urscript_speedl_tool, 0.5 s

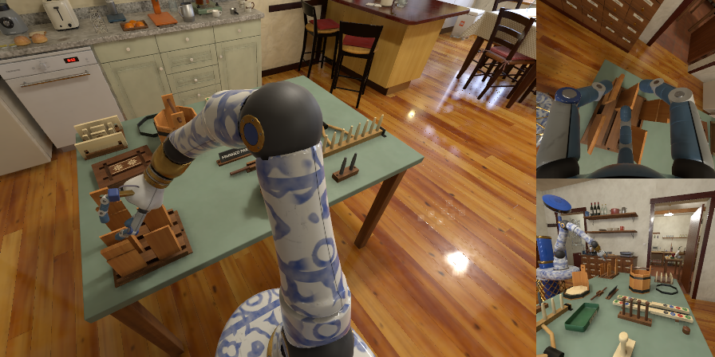R -354 512 339, -67 65 -37, -48 1 88, 45, tips 0 -30 147, 27 15 147, -26 15 147. Base. Camera 730, 0 72 69, 100 0 0

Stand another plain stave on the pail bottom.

speedl(in_tool([-0.016, 0.000, 0.049, 0.02, 0.01, -0.01]), a=5)
rq_move(175)
set_thumb([0.000, 0.000, 0.000])
set_index([0.000, 0.000, 0.000])
set_middle([0.000, 0.000, 0.000])
set_base([0.000, 0.000, 0.000])
